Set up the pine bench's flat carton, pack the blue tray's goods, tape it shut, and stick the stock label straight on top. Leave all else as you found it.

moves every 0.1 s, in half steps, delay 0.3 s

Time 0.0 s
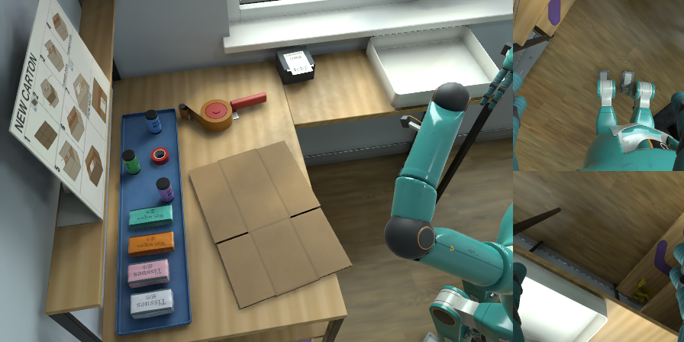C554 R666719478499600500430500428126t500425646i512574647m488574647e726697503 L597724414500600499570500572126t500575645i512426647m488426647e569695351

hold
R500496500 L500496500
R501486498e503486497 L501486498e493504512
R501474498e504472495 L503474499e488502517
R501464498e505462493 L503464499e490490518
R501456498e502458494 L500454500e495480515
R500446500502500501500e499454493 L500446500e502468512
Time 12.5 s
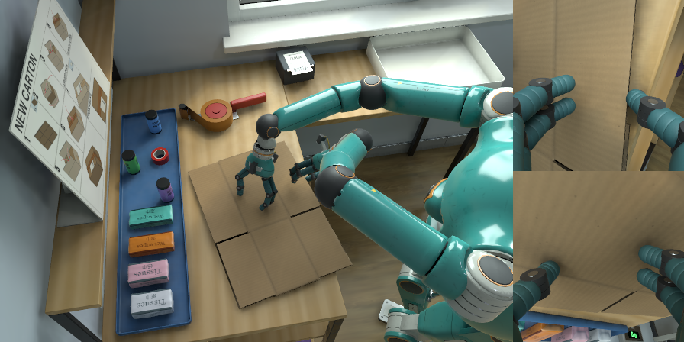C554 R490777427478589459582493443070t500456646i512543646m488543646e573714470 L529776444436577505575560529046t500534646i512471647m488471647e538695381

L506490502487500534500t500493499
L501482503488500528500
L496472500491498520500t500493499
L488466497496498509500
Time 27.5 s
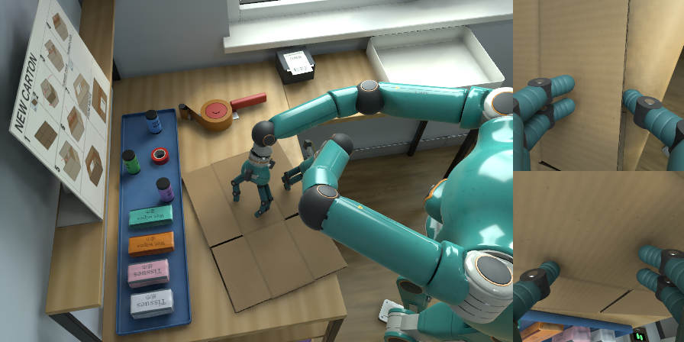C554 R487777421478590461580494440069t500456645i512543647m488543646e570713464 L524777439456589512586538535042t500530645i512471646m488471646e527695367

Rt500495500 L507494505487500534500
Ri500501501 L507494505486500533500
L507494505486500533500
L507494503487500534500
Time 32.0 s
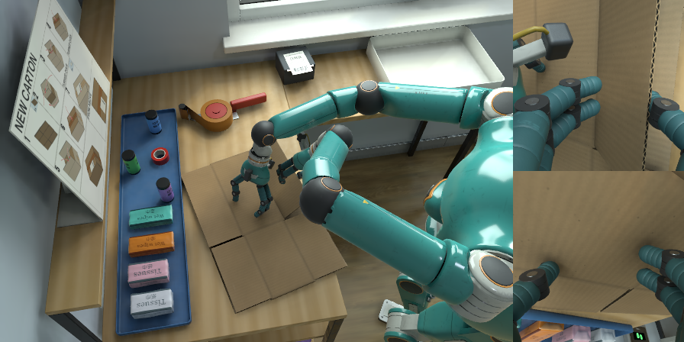C554 R486777421478589461580494440070t500456645i512543646m488543646e570713464 L515764436445583508580550532034t500546646i512495646m488495646e527685366

Lt500481494i500511497m500511497
Lt500482494m500511497
Lt500480493
R500496509t500508500i500493500m500492500 L504498502497500507500t500478492
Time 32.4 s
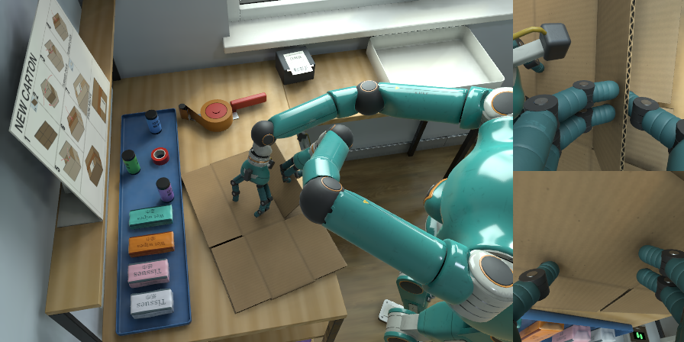C554 R486777421478589461580493440070t500456645i512543647m488543646e570713464 L515764436445583508580550532000t500524643i512510639m488509639e527685366

R496460520t500512500i500488500m500488500 L519496511491500520500
R492426529t500512500i500488500m500488500 L530492515489500530500t500477491m500509494
R493408532499500502500t500512500i500488500m500488500 L536488518489500530500m500510493
R500410535502496505500t500505499i500496499m500496499 L529486513492500523500
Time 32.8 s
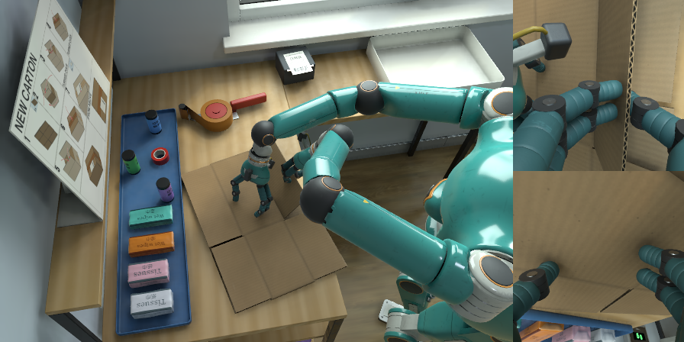C554 R486776422479590461580493440065t500459645i512541647m488539647e570711465 L516764436442581506578554531000t500526644i512512640m488510641e530685370

R510412542508490508500t500516496i500487497m500488497e517446540 L515480505
R519414547510484511500t500501500i500499500m500499500e524444550 L503476499501498498500
R524416550511482514500t500509498i500492499m500492499e531450553 L494472498503498493500e492474483
R528420551511480514500t500496502i500501501m500502501e535456550 L491470496505500489500
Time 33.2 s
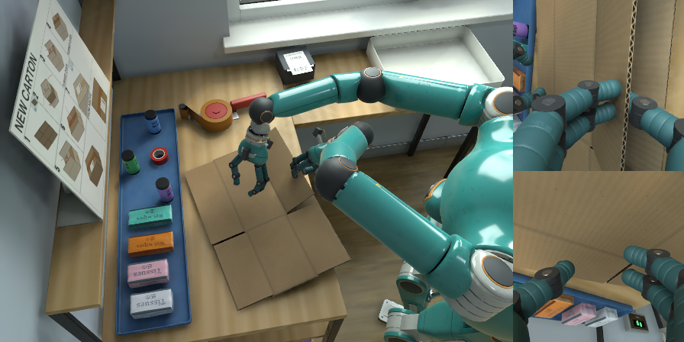C554 R486757430477590462581496441040t500471645i512529646m488528646e572701472 L522761439427568501566570527000t500525644i512511640m488509641e537684379

R528416551513480515500t500506499i500495499m500496499 L490468498505500489500
R529420550513480515500t500496502i500502501m500503501 L491472496503500488500
R527418549511480514500 L491470496505500489500t500479492i500508495m500512493
R522436540509484510500 L493476497504500491500
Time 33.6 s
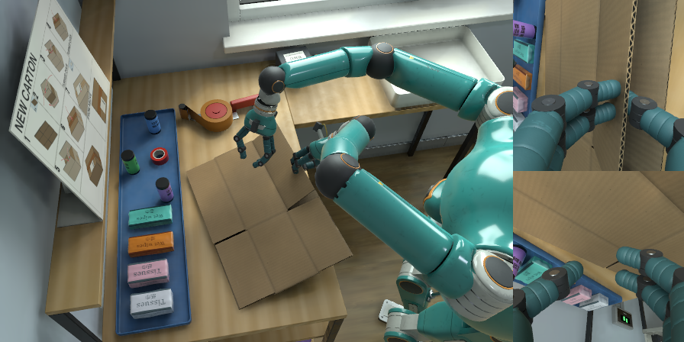C554 R491738441472590467588510453029t500477644i512523646m488523645e579691483 L521754439431572502570565529000t500524644i512511641m488509641e535679374

R510470517 L496490498
R500494504502498501500t500499500
hold
R500502500
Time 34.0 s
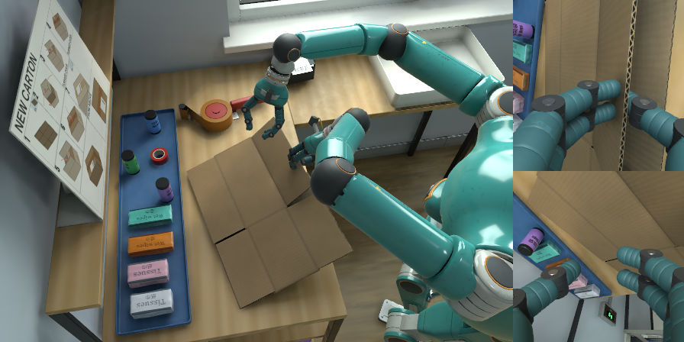C554 R496724450468590470591521465032t500475646i512524646m488524646e585685488 L519749438436577504574560530000t500524644i512511641m488509641e532676370

hold
hold
L501502498
hold
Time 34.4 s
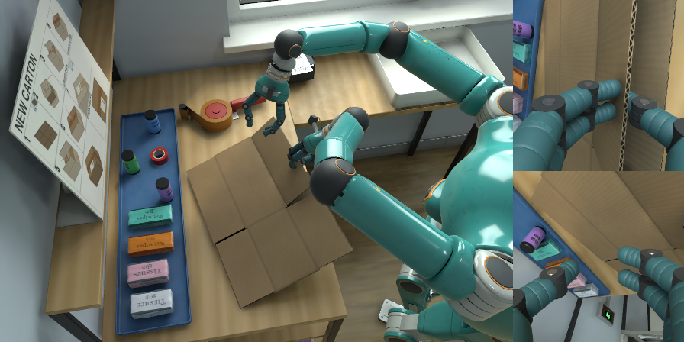C554 R496723450468590471592522466034t500474646i512525647m488525646e585685488 L519749438437577504574560530000t500525644i512511641m488509641e532676370

Lm500513492
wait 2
R513458495509492508500 L487478494504500491500
R527416488519484517500e527452514 L472456488508500482500
R533398484522480520500e526440509 L468446484510500478500
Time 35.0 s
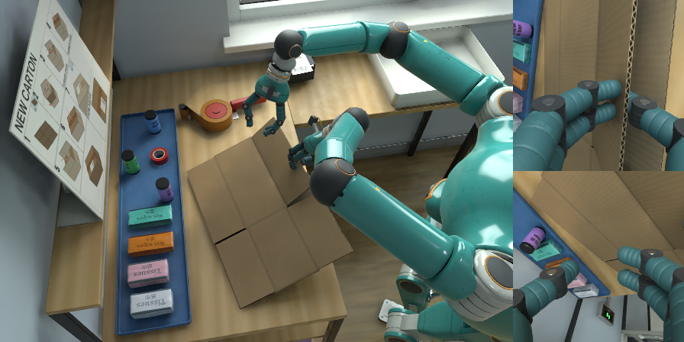C554 R496723450468590471592522466034t500474646i512525647m488525646e585685488 L519749438437577504574560530000t500525644i512511641m488509641e532676370

R532404486522480519500e525446507 L470450485510500478500
R529400489522480520500e523448501 L467446490510500478500
R531414489521480518500e523456501 L467452486508500477500
R526426490522480520500 L459446484510500476500
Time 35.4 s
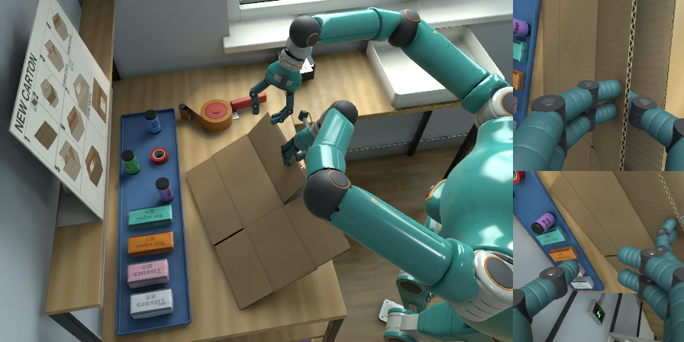C554 R501706448460589478591537481034t500474646i512525647m488525646e589677490 L514740435447584508581548533000t500525644i512511641m488509641e528673362

R523454493522482520500 L450448478511498474500
R516492498521484522500 L439446474513498471500
R510526502521486522500 L431446472514500469500m500513491
R505546504521488522500 L428448471514500467500
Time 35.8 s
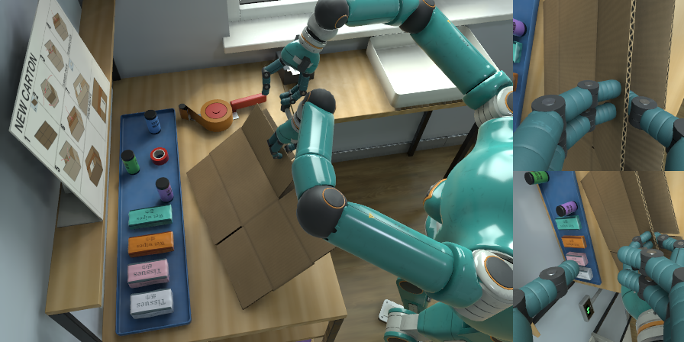C554 R507687446448584487585553504033t500474646i512525647m488524646e596666492 L505728432465592515589528536000t500525644i512511641m488510641e524670348

R503552499519490521500 L430450472514500469500
R503554477516490518500 L438456473512500472500
R502550451513492515500 L452468479510500478500
R499538423508496508500 L474482489506500487500
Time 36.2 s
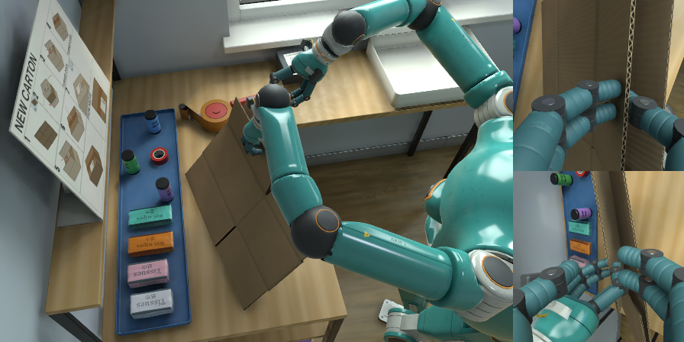C554 R508695446435576494573565520034t500474646i512525647m488525646e601670497 L490716426488596525593502537000t500525644i512511641m488510641e521672341

R496528404503498503500 L491494496
R495522397e439492445
R496520404e444490443
R499512443
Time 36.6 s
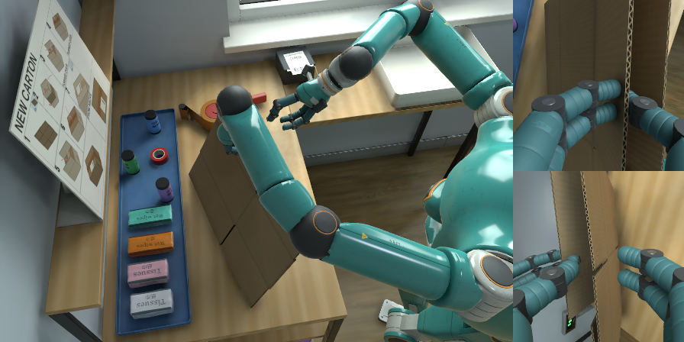C554 R508704431430571496568568528034t500474646i512525647m488525646e594673492 L484712423499595530592489537000t500525644i512511641m488510641e521673342

R500506480
hold
hold
R494512499
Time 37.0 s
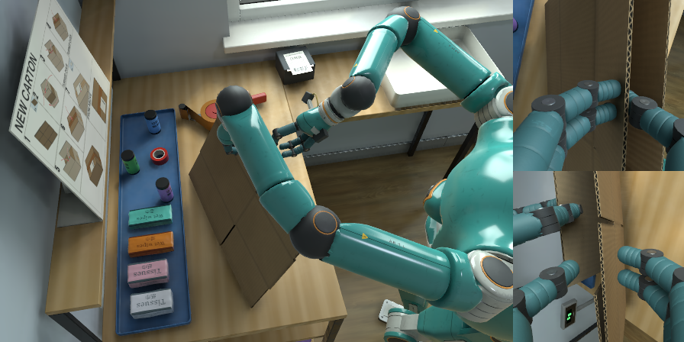C554 R508706418430571497567568528034t500474646i512525647m488525646e586671484 L484712423499595530592490537000t500525644i512511641m488510641e521673342

R486524496
R483530493
R483528493
R485528494
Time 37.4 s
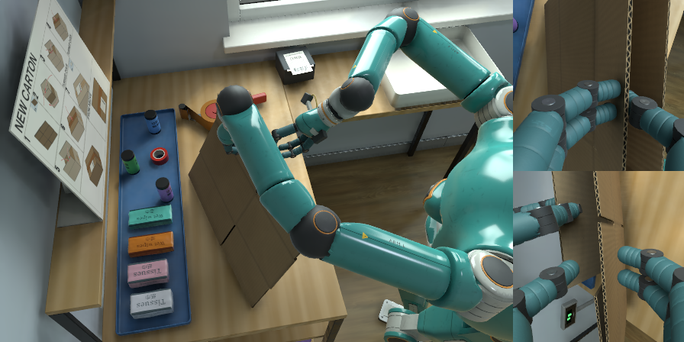C554 R507708418430571496568568528034t500474646i512525647m488525646e586672484 L484712423498595530592490537000t500525644i512511641m488510641e521673342

R486528496 Lt500480492i500509494m500513490
R490518498
hold
hold
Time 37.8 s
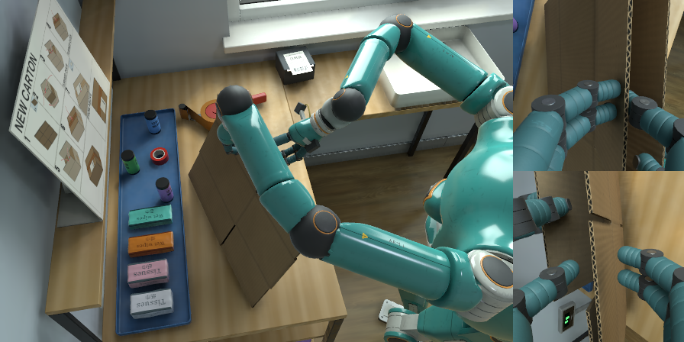C554 R503715416430571496568568528034t500474646i512525647m488525646e582676482 L484712423498595530592490537000t500525644i512511641m488510641e521673342

hold
Rt500505500i500495500m500496500
L500498500498500499500
Rt500505500i500495500m500496500
Rt500505500i500495500m500496500
Rt500505500i500495500m500496500
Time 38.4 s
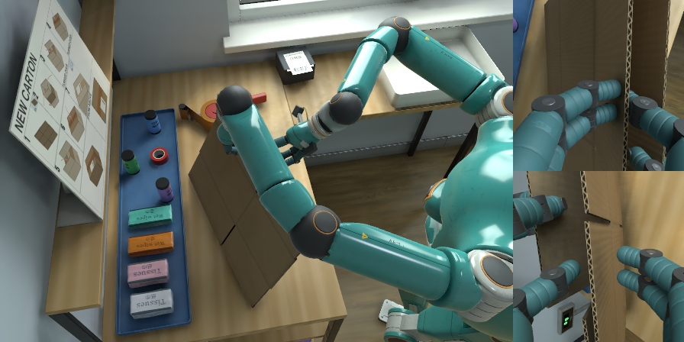C554 R502716416430571496568568528028t500477646i512522647m488522646e582677482 L484712423498596529592490537000t500525644i512511640m488510641e521673343

Rt500505500i500495500m500496500
Rt500505500i500495500m500496500
Rt500505500i500495500m500496500
Rt500505500i500495500m500496500
